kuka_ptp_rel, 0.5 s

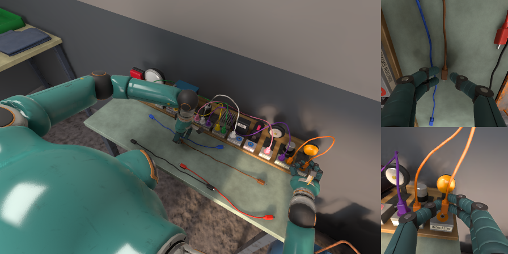R joints 8 41 1 96 -159 16 -80, 570 -439 73, 98 1 -20, 5 -98 17, 7, tips 0 -12 145, 12 11 146, -12 13 147. L joints 77 29 -68 88 -110 94 -111, 452 40 32, 1 10 -100, -100 6 0, 19, tips 0 19 146, 12 -18 147, -12 -18 147. Torso joints 476. Base. Camera 12 -221 729, 57 29 -77, 50 -86 5

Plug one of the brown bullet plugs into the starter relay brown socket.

R: PTP_REL {A1 0.28, A2 -2.08, A3 0.52, A4 -2.40, A5 4.26, A6 -1.52, A7 -6.45}
R: GRIP(0.0)
R: SET_thumb({thumb_x 0.0, thumb_y 3.3, thumb_z -1.7})
R: SET_index({index_x 0.0, index_y -2.3, index_z -1.4})
R: SET_middle({middle_x 0.0, middle_y -3.4, middle_z -0.9})
L: PTP_REL {A1 -0.92, A2 -1.12, A3 -1.04, A4 -2.00, A5 -1.07, A6 -1.56, A7 -0.74}
L: GRIP(19.6)
